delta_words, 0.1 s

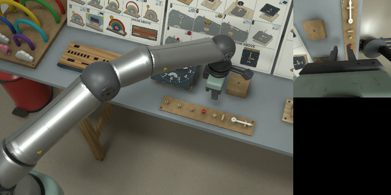R 131 1047 677, 0 100 0, -37 0 -93, 29. Camera 1150, -8 84 54, 100 9 0

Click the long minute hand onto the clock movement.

R right 31 down 6 near 37 tipaway 0
